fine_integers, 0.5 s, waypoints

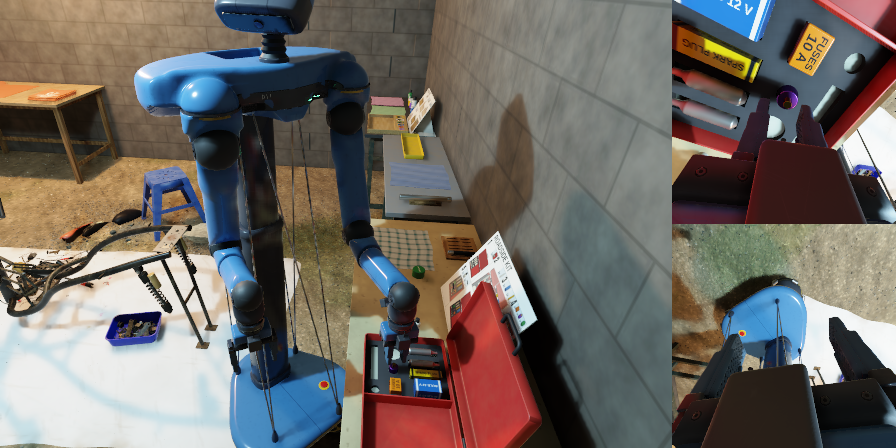R 299 -285 94, 0 0 -100, -34 -94 0, 94. L 524 33 66, 0 0 -100, -52 -86 0, 32. Base. Camera 1003 -642 980, -64 58 -51, 66 75 2
29883,-28485,9443,30941,-5441,46,9400,52417,3315,6613,-30230,8404,-12,3191,0,0,0

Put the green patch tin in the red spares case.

29868,-28482,9464,30938,-5440,53,9400,46995,12568,8786,-30657,6602,60,6791,26,40,4
